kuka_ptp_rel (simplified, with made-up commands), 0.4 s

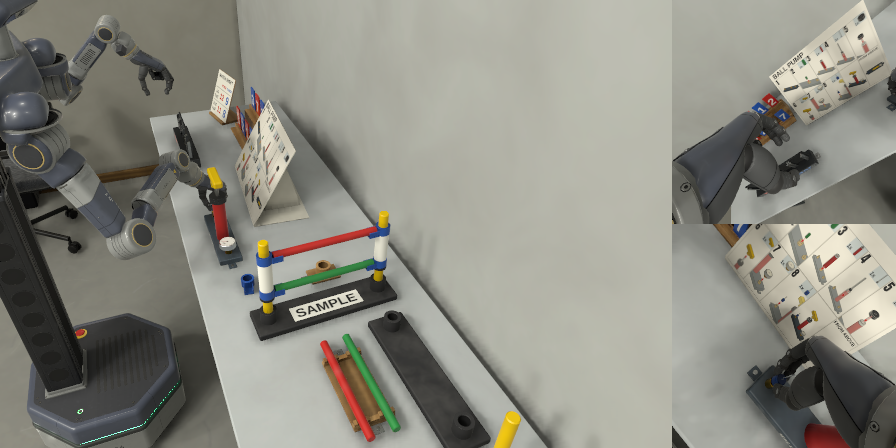R joints 20 33 -75 91 9 -70 40, 475 22 62, 0 -1 -100, 94 34 -1, 9, tips 15 32 124, 25 56 125, 6 55 125, -10 43 55, -22 42 50. L joints 86 69 -50 121 74 -101 19, 379 358 344, -1 0 -100, -100 1 1, 46, tips 15 -16 124, 23 -77 126, 7 -77 125, -10 -40 66, -21 -39 59. Torso joints 603. Base. Camera 308 -1421 1012, 31 75 -59, 93 -37 2

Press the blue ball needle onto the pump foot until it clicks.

R: PTP_REL {A1 -0.01, A2 -0.07, A3 -0.01, A4 -0.34, A5 -0.05, A6 0.35, A7 -0.04}
R: GRIP(11.0)
R: SET_thumb({thumb_x -1.3, thumb_y -18.0, thumb_z 5.2})
R: SET_index({index_x 1.9, index_y 9.5, index_z 3.0})
R: SET_middle({middle_x 1.2, middle_y 10.1, middle_z 4.1})
